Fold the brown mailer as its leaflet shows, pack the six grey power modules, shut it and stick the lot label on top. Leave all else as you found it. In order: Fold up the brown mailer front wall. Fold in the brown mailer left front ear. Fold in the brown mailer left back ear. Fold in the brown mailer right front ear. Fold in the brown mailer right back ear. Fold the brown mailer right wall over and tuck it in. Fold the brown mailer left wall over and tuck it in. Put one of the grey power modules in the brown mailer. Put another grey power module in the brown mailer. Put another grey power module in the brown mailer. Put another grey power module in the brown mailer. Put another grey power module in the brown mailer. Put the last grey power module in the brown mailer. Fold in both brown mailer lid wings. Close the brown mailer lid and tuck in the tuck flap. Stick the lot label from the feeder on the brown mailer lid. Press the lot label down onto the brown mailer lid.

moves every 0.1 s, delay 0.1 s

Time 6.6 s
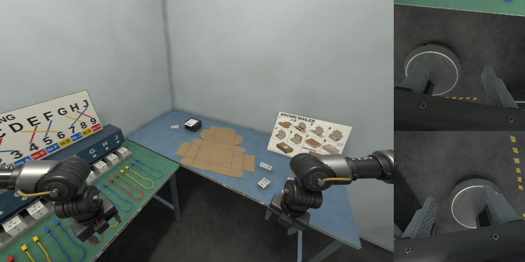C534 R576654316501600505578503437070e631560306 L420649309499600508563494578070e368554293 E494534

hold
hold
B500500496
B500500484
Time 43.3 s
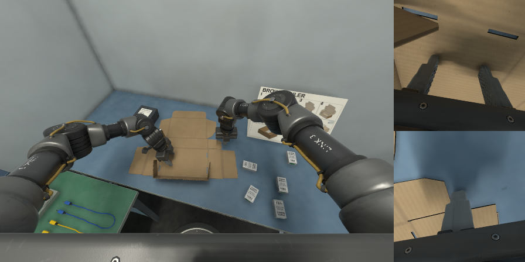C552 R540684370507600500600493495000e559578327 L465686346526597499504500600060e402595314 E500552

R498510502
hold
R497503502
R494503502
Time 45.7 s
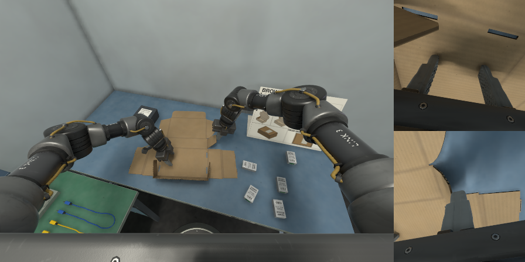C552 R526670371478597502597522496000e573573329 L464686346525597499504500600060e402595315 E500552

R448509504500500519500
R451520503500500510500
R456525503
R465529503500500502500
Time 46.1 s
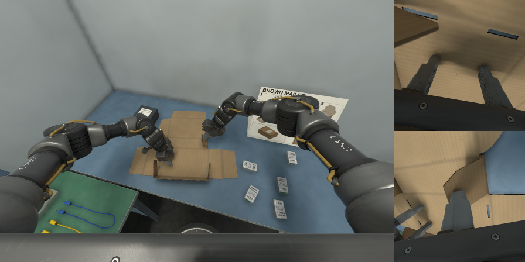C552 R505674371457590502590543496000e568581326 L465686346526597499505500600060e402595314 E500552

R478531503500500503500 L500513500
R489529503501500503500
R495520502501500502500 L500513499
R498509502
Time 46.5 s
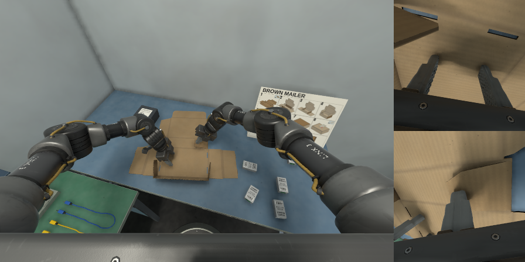C552 R499684372453588502588547497000e557589323 L465686346526597499504500600060e402595315 E500552

hold
hold
R494486502499500496540
R492468502499500492540
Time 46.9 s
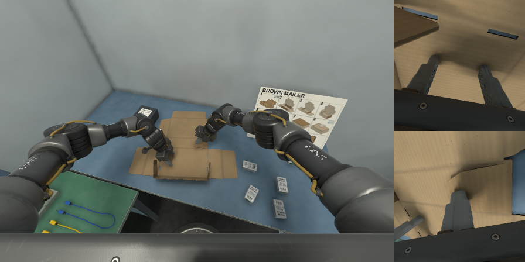C552 R499683371455589502589545496000e557588324 L465686346526597499504500600060e402595314 E500552

R498454503499500489540
R512456502500501486540
R524463503504501482531
R533474505508502479500e507464509
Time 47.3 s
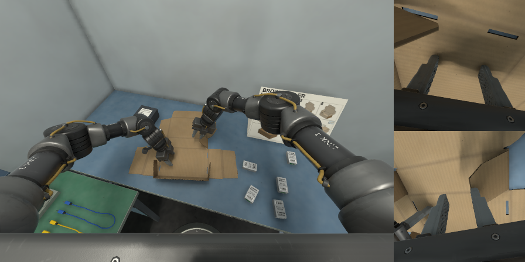C552 R502665372472596505596528496048e560573329 L465686346526597499504500600060e402595314 E500552

R537489507513502478500
R536501509516502479500
R526515509513502485500
R514523511507501492500
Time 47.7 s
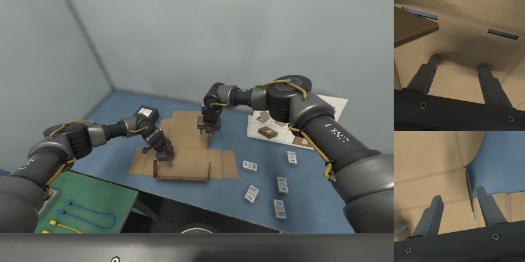C552 R515664374498597524600503496050e561567330 L465686346526597499504500600060e402595314 E500552

R506530510
R501528510501500499500
R500519506
hold
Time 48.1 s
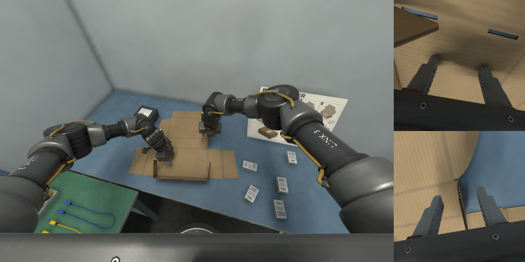C552 R516673377501597526600500496050e557573328 L465686346526597499504500600060e402595314 E500552

R500502502
hold
hold
R500502502500500500492
hold
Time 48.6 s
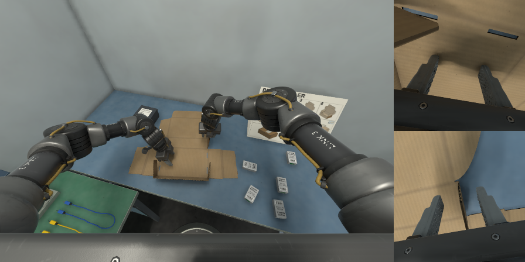C552 R516674377501596526600500496048e557574328 L465686346526597499504500600060e402595314 E500552

hold
R500501502499500500492
hold
R500502503500500500492
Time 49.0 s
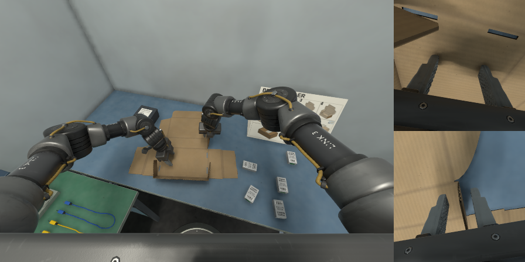C552 R516673377501597526600500496034e557574328 L465686346526597499504500600060e402595314 E500552

R500502502
R500502502500500500492
hold
R500502502499500500492
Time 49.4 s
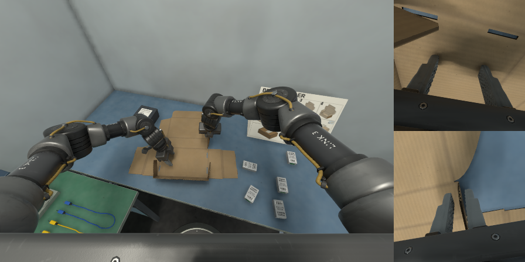C552 R516673377501596526600500496018e557574328 L465686346526597499504500600060e402595314 E500552

hold
R500502502500500500496
hold
R500502502500500500497
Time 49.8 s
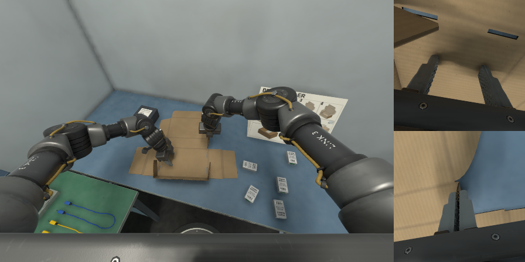C552 R516674377501596526600500496003e557574328 L465686346526597499504500600060e402595314 E500552

hold
hold
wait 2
R501497493500500499500
R501492484502500499500
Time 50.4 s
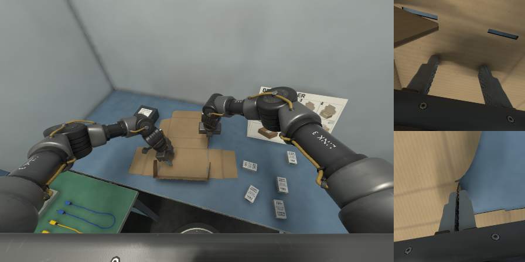C552 R516673377501596526600500496003e558574328 L465686346526597499505500600060e402595314 E500552

R499489477502500500500
R499490475501499500500 L499513500
R497494474500498500500
R496497473500498500500
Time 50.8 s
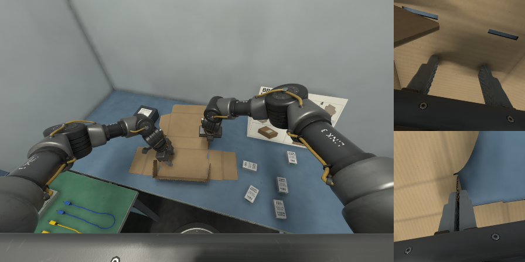C552 R516670370502595532600500494003e563572329 L465686345526597499506500600060e402595314 E500552

R495501472500498500500
R495505472500498500500
R495510472499497499500
R496515473499497499500
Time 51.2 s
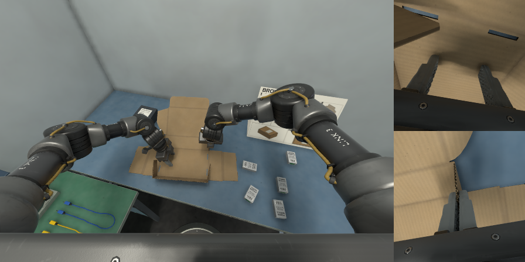C552 R516669359502593537600501493003e566573329 L465686346526597498506500600060e402595314 E500552

R496519474499498499500
R497523477499498500500
R497525483499498500500e495514496
R498526489
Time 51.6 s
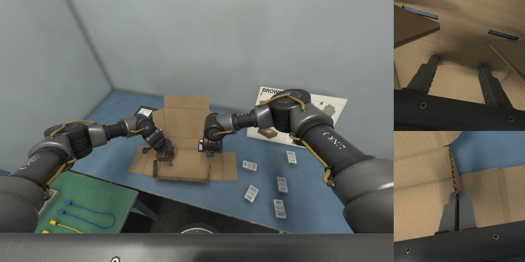C552 R516674350502592539600500494003e566578328 L465686346526596499506500600060e402595315 E500552

R498526495
R498526499
R499520503
hold
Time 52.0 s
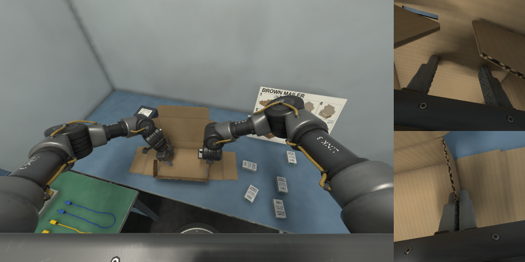C552 R515680347502592539600500495002e565581327 L465686347526596499505500600060e402595315 E500552

hold
R500508505498500500500 L498491500500500501510
L498469500e488481505
L500449503e484470508
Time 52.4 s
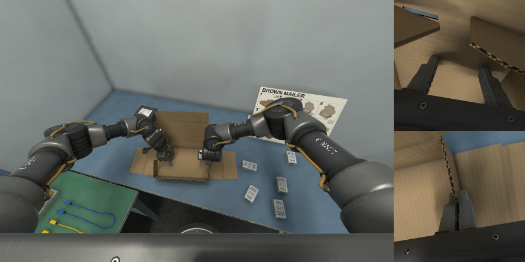C552 R515681347502592539600500496003e565581326 L465684345526597499504500600064e400592315 E500552

L498445499500501501500
L488456492500501506500
L476470485500501511500e490472506
L466484478500501515500e492466508
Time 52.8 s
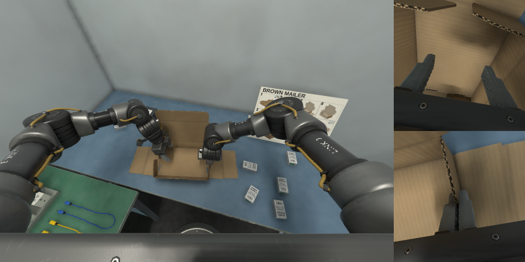C552 R515681347502592538600500496003e565581326 L462664343521598500505499600070e395580318 E500552

L462493476500501517500e497463510
L470506481500501513500e501476507
L482516489499500508500e506494504
L492515495499500504500
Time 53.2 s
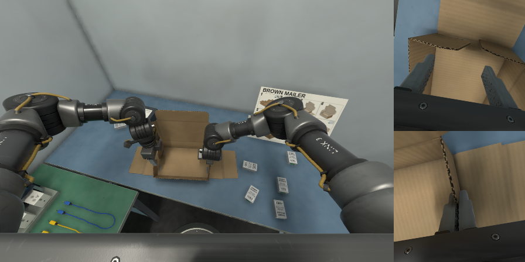C552 R515681347502592538600500496003e565581326 L451662335504600501506499600070e394571320 E500552

hold
hold
hold
hold
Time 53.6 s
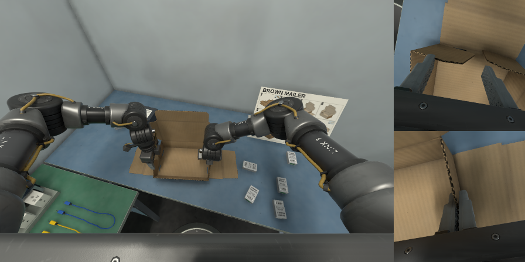C552 R515681347502592538600500496003e565581326 L449666333500600500506500600070e395572320 E500552

hold
L500504502
L500507501
L500508501
L500507502
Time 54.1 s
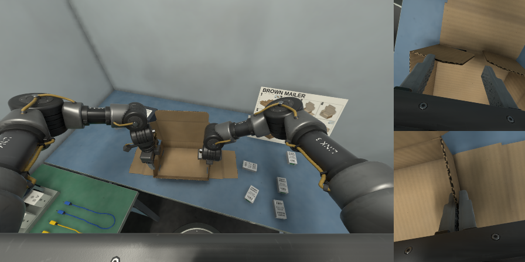C552 R515681347502592538600500496003e565581326 L448667333500600500506500600070e396573320 E500552

L500509506
L501511511
L501512515
L501513515
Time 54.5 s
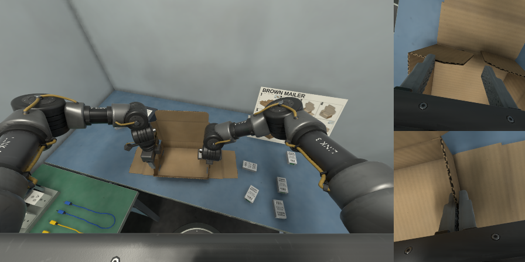C552 R515682347502592538600500496003e565582326 L449668337500600499506501600069e397573321 E500552

L500513513
L500513512
L500514511
L500514510
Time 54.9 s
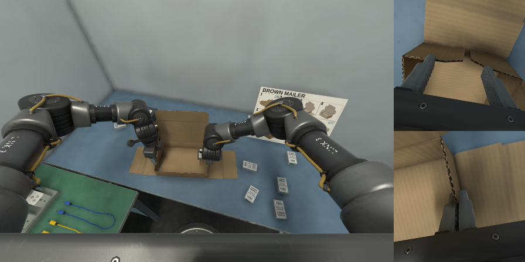C552 R515681347502592538600500496003e565581326 L449670342500600499506501600069e400574322 E500552

L500511506
hold
L499511504
L499512504
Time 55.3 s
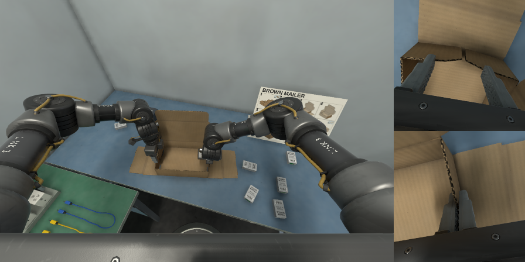C552 R515682348502592538600500495003e565582327 L449671344500600499506501600069e401574323 E500552

hold
hold
R500502503
hold
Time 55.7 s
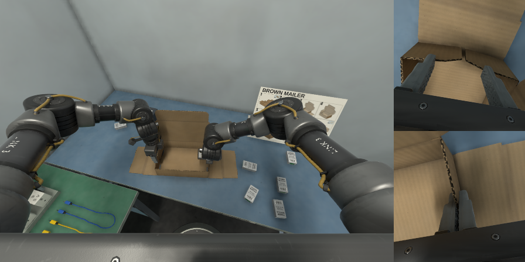C552 R515682348502592538600500495003e565582327 L449671344500600499506501600069e401574323 E500552

hold
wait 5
R500502502500500500538
hold
hold
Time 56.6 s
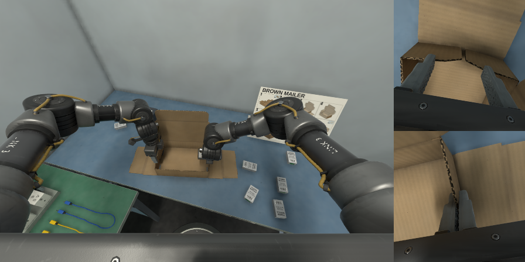C552 R515682347501593538600500496014e565581327 L449671344500600499506501600069e400574322 E500552

R499501503
hold
hold
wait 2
R499500501
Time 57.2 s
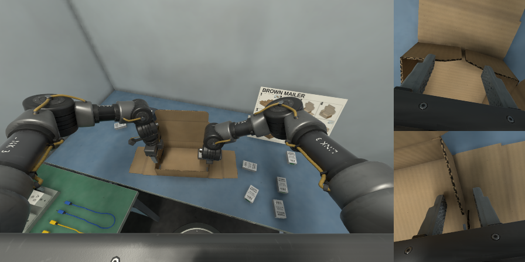C552 R515681347501593538600500496041e565581327 L449671344500600499506501600069e400574322 E500552

R500493496
R500485492
R500478490
R499477492
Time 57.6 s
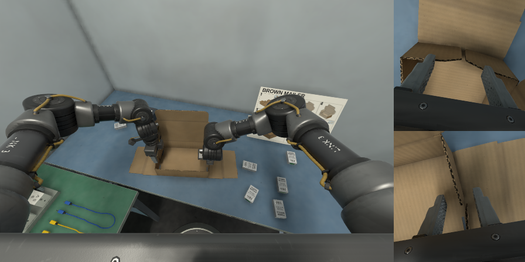C552 R515677344501592538600500496041e565580327 L449671344500600499506501600069e400574322 E500552

R499485496
hold
hold
hold
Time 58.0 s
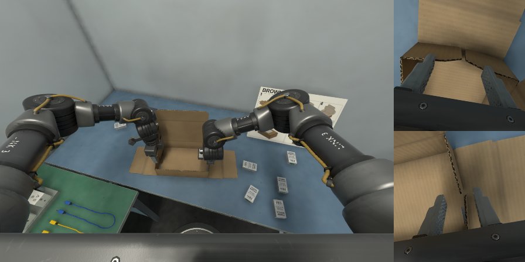C552 R515671342501592538600500496041e566576328 L449671344500600499506501600069e400574322 E500552

R500502503
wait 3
R521493497495501500460
R543485490490501500500
R557483486488501500500
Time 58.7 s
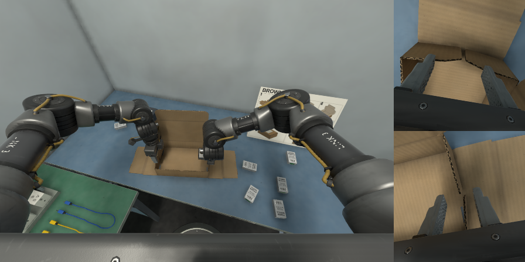C552 R520669341502594535600500495041e575573329 L449671344500600499506501600069e401574322 E500552

R556489483487501500500e559481494 L500512504
R549502481487501499500e548490491
R541516479487500498500
R534529478488500498500
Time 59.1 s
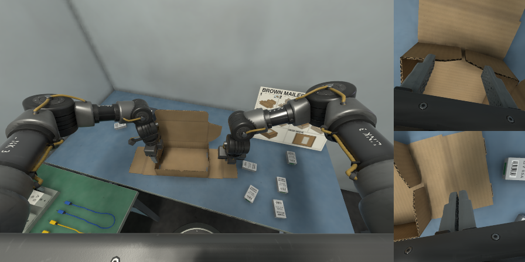C552 R541666333502598519600499494000e593569325 L449671344500600499506501600069e400574322 E500552

R531534479489501497500
R529536480489501497500
R526533481490500497500
R516522488493500499500
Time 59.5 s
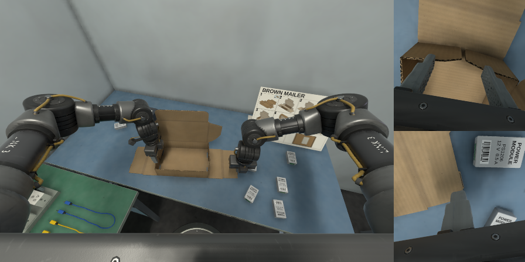C552 R553679324506600504600494494000e600577320 L449671344500600499506501600069e400574322 E500552

hold
hold
R499501503
hold
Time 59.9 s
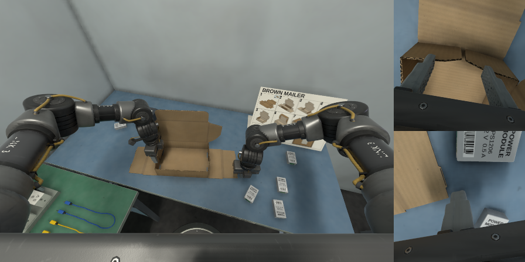C552 R556683321506600500600494494000e601579320 L449671344500600499506501600069e400574322 E500552

R500501504
R499501505
R499504506
R498509505
R498513503
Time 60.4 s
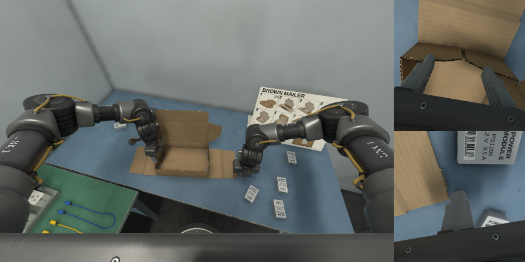C552 R556684322507600500600493494000e601579320 L449671344500600499506501600069e400574322 E500552

R498514502
R499511502500499499500
R500507502
R498504503500500500500
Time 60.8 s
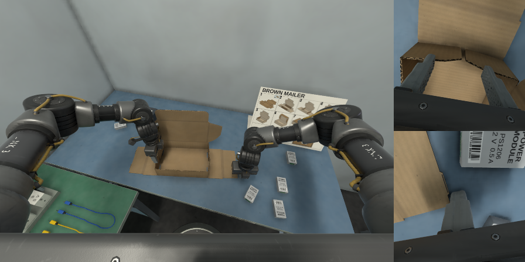C552 R556688322507600500600493495000e599582319 L449671344500600499506501600070e400574322 E500552

R495504503
R493504503
R490504503
R488503503
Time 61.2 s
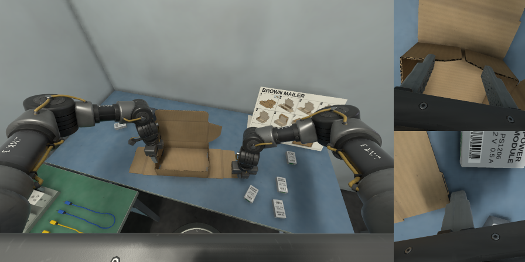C552 R555688322508600500600492495000e598582320 L448671344499600499506501600070e400574323 E500552

hold
R494502503
R494501503
R494498503
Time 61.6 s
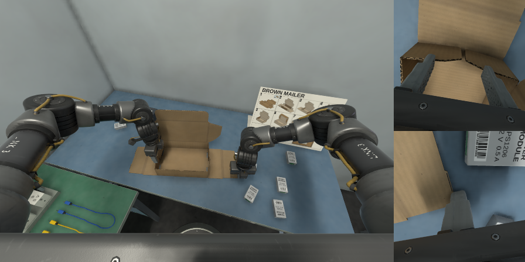C552 R554687322508600500600492495000e597582320 L449671344499600499506501600069e400574323 E500552

R494495503
R494495503
R495497503
hold
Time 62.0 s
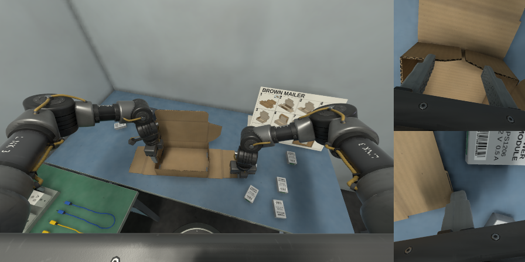C552 R554686322508600500600492495000e597581320 L449671344499600499506501600069e400574322 E500552

hold
hold
R495495503
R494490503
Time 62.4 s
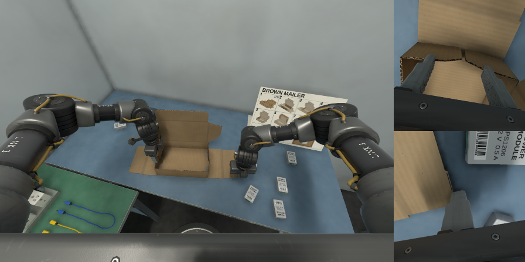C552 R553686322508600500600492495000e597581320 L449671344499600499506501600069e400574322 E500552

R492486504500500503500e503488503
R489484504500500506500
R485482504500500511500
R481481504501500516500
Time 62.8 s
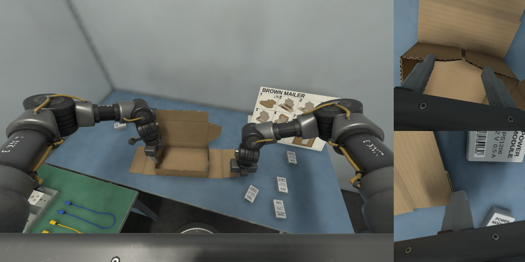C552 R552681322506600500600494495000e599577321 L449671344499600499506501600069e400574322 E500552

R476482504501500519500
R476485504501500518500
R493493503500500507500
R513503502499500496500
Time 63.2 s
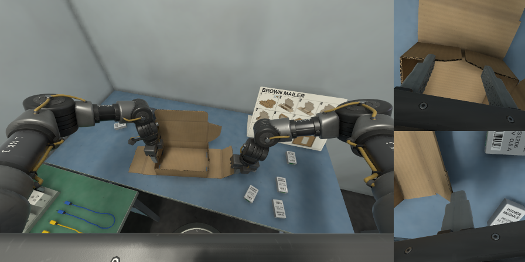C552 R545673323483598501598517495000e610574316 L448671345499600499506501600069e400574322 E500552

R522511501499500499500
R521516501500500510500
R519520500501500519500
R515521501501500523500
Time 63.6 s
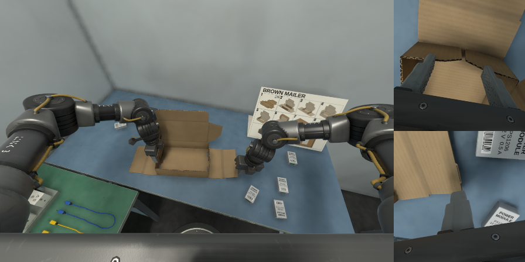C552 R554677322478598501597522495000e622578307 L449671344500600499506501600069e401574322 E500552

R507522502501500525500
R500520504502501525500e521519469
R498513503502501517500e511512482
Re505505492
